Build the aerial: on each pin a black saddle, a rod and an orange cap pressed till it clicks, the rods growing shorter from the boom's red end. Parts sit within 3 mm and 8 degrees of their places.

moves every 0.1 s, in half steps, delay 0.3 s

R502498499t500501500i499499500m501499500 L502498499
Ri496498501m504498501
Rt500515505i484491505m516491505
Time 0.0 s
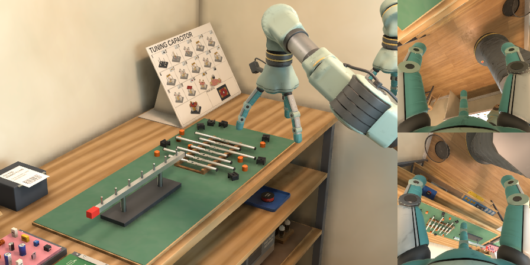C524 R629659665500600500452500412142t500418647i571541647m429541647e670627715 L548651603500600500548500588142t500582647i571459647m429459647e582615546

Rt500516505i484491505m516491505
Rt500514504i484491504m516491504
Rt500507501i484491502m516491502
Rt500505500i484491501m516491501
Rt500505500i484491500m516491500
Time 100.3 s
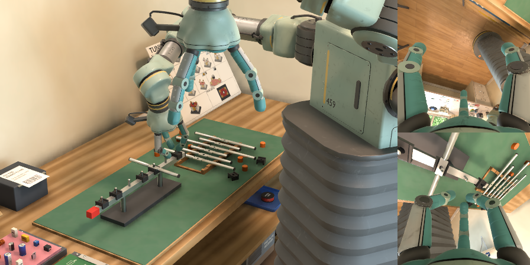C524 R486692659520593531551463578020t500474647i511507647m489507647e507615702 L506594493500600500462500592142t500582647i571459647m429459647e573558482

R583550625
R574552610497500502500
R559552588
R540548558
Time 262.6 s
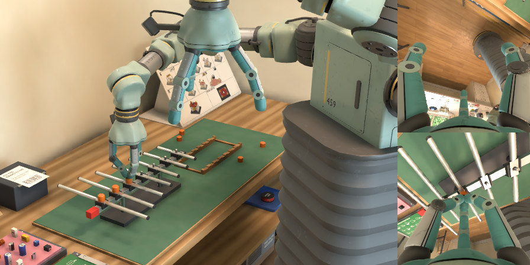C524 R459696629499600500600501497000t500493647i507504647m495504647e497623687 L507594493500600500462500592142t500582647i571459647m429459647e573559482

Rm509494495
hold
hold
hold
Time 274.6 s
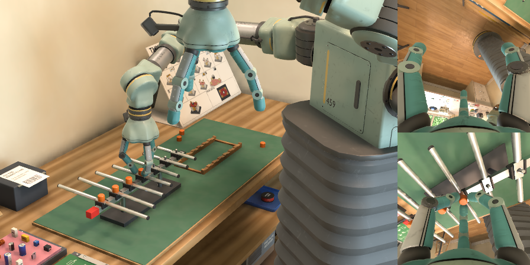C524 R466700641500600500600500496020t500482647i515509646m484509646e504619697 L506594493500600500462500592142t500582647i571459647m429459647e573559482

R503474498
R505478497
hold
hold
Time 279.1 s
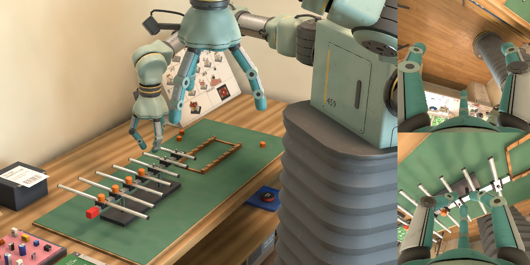C524 R472693666500600500600500496025t500480646i518510647m482510647e518615712 L507594493500600500462500592142t500582647i571459647m429459647e573559482

R539528656
R538530657
R538532657e560498525
R536532659e554502519
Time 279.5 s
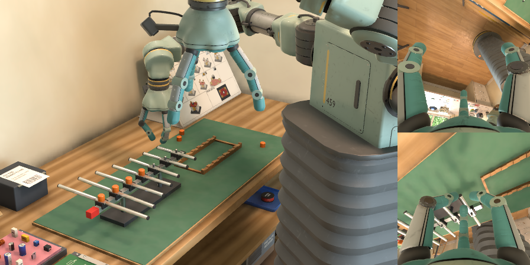C524 R476697690500600500600500496025t500480646i518510647m482510647e533615722 L506594493500600500462500592142t500582647i571459647m429459647e572559482

R537534656e543504513
R536536654e529506508
R535538650
R532540633
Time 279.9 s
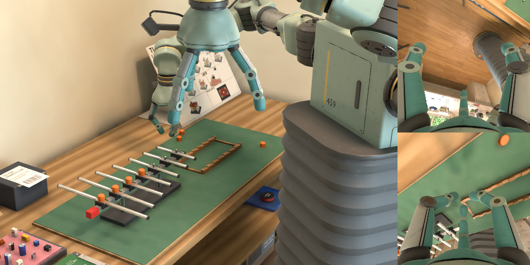C524 R481702711500600500600500496025t500480646i518510647m482510647e544614727 L506594493500600500462500592142t500582647i571459647m429459647e572559482

R527540610
R518538571
R511532540
R505524516
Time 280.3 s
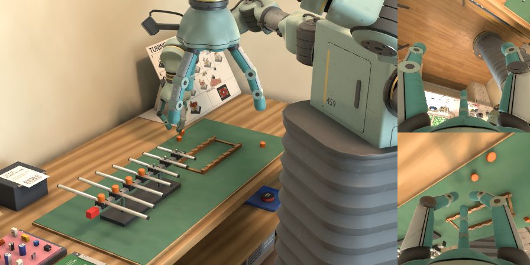C524 R486709736500600499600499496025t500480646i518510647m482510647e548615728 L506594493500600500462500592142t500582647i571459647m429459647e572559482

R505514504
hold
hold
R503498498
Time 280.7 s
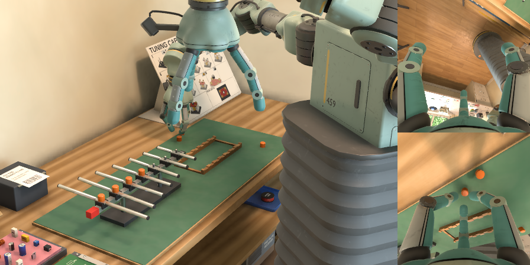C524 R487714743500600500600500496025t500480646i518510647m482510647e545616727 L506594493500600500462500592142t500582647i571459647m429459647e572559482

hold
hold
hold
hold
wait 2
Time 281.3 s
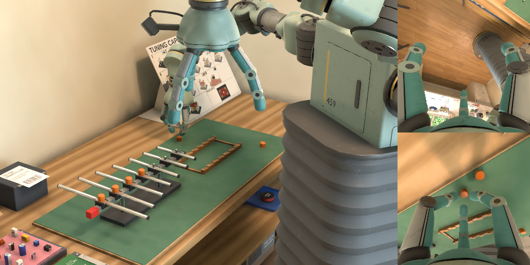C524 R488715743500600500600500496025t500480646i518510647m482510647e544616727 L506594493500600500462500592142t500582647i571459647m429459647e572559482

R502496496
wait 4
R504506500
R505518501
R505530501
R504536500
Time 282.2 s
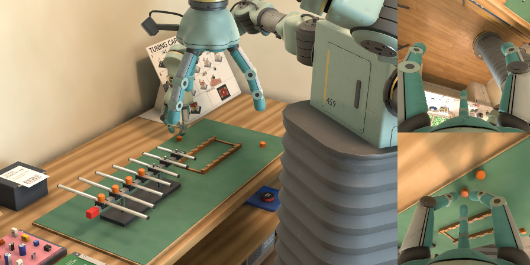C524 R488715742500600500600500496025t500480646i518510647m482510647e544616727 L506594493500600500462500592142t500582647i571459647m429459647e572559482

R503528501
hold
hold
R504498500
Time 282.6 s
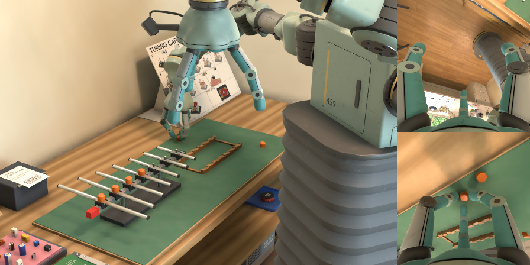C524 R488719743500600500600500496025t500480646i518510647m482510647e542617726 L506594493500600500462500592142t500582647i571459647m429459647e572559482

hold
hold
hold
hold
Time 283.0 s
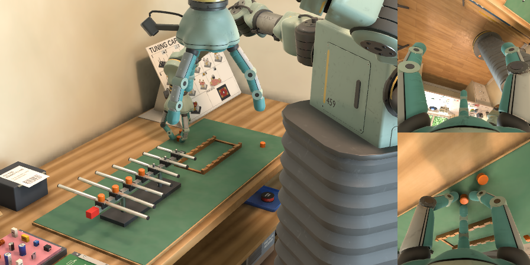C524 R488721743500600500600500496025t500480646i518510647m482510647e540617725 L506594493500600500462500592142t500582647i571459647m429459647e572559482

Rt500505500i495497500m505497500
hold
Rt500505500i495497500
Rt500505500i494497499m505497499
Rt500503500i498499499m505497500
Rt500502499i497498498m502499499
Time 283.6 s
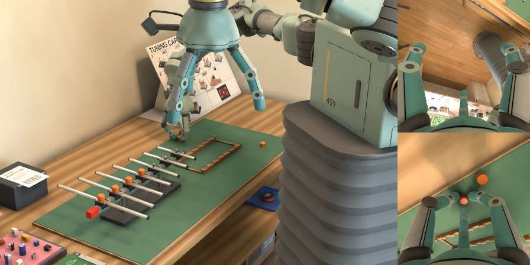C524 R488721743500600500600500496019t500483647i515509647m485509647e540617726 L506594493500600500462500592142t500582647i571459647m429459647e572559482

Rt500505497i492495496m507496496
Rt500507496i489494494m509495494
R501486495i490494495
R502468487
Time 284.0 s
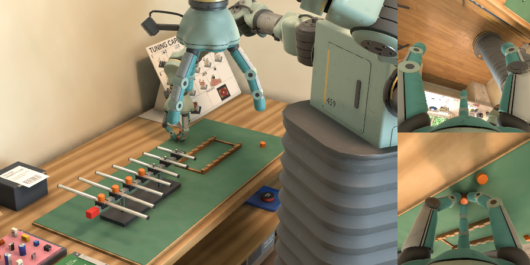C524 R488721743500600500600500496014t500485647i514508647m488507648e540617726 L506594493500600500462500592142t500582647i571459647m429459647e572559482

R497450464
R493438434
R486434401
R482434375
